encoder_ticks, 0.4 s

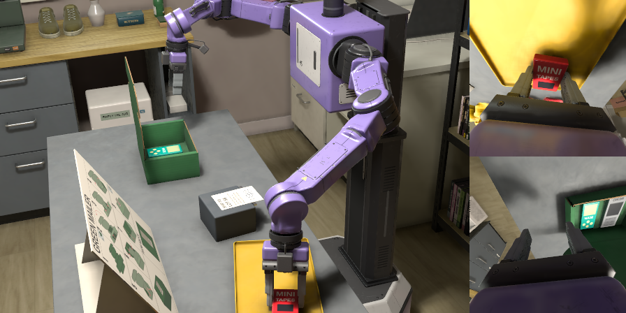R joints 99 49 89 106 -55 -108 92, 516 -183 169, 14 0 -99, 2 100 1, 70. L joints 96 76 61 53 -67 -71 67, 467 740 23, 11 26 -96, -93 38 0, 55. Torso joints 724. Base. Camera 808 1725 923, -21 -86 -47, -96 27 -5
3173,2608,3056,3250,1425,817,3095,70,3143,2914,2739,2657,1281,1237,2815,55,724,0,0,2048

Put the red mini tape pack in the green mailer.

3173,2609,3056,3250,1425,817,3095,70,3284,2963,2766,2727,1250,1065,2882,53,724,0,0,2048
